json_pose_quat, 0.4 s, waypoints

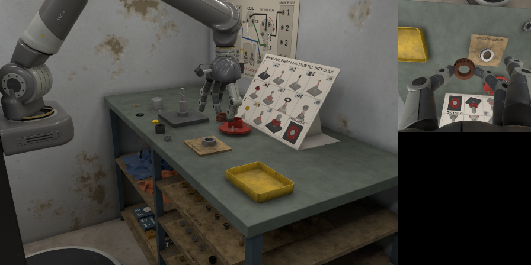R 587 -268 148, 0 0 -100, 6 100 0, 43, tips 0 -35 175, 30 95 176, 0 31 177, -30 95 176. Base. Camera -48 -1168 484, 48 80 -35, 85 -52 -1
{"arm": {"position": [0.587, -0.268, 0.148], "rotation": [0.000, 0.032, 0.999, 0.002], "gripper": 0.043, "thumb": [0.000, -0.035, 0.175], "index": [0.030, 0.095, 0.176], "middle": [0.000, 0.031, 0.177], "ring": [-0.030, 0.095, 0.176]}, "base": [0.000, 0.000, 0.000]}

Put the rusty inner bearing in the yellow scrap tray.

{"arm": {"position": [0.563, -0.412, 0.120], "rotation": [-0.002, 0.032, 0.999, -0.002], "gripper": 0.028, "thumb": [0.000, -0.015, 0.170], "middle": [0.000, 0.002, 0.168], "ring": [-0.030, 0.096, 0.176]}}
